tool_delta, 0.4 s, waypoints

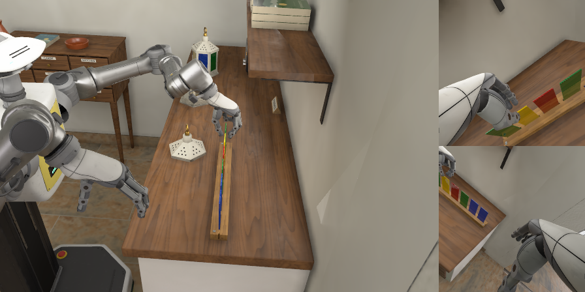R -201 525 524, 0 100 0, 100 0 4, 104, tips 9 -10 133, 25 112 135, 7 113 135, -11 113 131. L 47 657 1012, 0 100 0, -100 0 6, 14, tips 16 -35 134, 25 -66 136, 7 -66 136, -11 -44 71. Base. Camera 1703, 2 58 82, 100 -4 0

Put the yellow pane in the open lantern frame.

R500500500500500500500 L500501523500500501486t501494500i500509500m500510500r500500500 B500500500
